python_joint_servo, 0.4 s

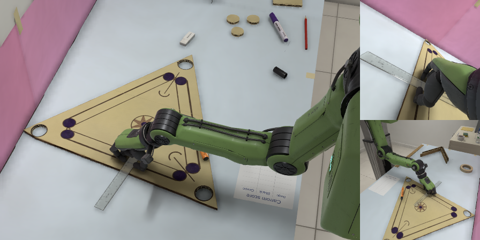R joints 16 11 76 -57 18, 578 -271 4, -1 0 -100, 95 -31 -1, 11, tips 17 28 105, 18 66 106, 6 44 65, -10 41 57. Torso joints 734. Camera 238 646 1235, 15 -66 -74, -97 -23 1
arm.servo_j([0.282, 0.194, 1.332, -1.003, 0.321])
arm.gripper.move(0.011)
arm.move_thumb(0.017, 0.028, 0.105)
arm.move_index(0.018, 0.066, 0.106)
arm.move_middle(0.006, 0.044, 0.065)
arm.move_ring(-0.010, 0.041, 0.057)
torso.move(0.734)

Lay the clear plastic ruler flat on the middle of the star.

arm.servo_j([0.276, 0.204, 1.395, -1.063, 0.325])
arm.gripper.move(0.000)
arm.move_thumb(0.018, 0.033, 0.104)
arm.move_index(0.018, 0.062, 0.106)
arm.move_middle(0.006, 0.045, 0.063)
arm.move_ring(-0.010, 0.044, 0.055)
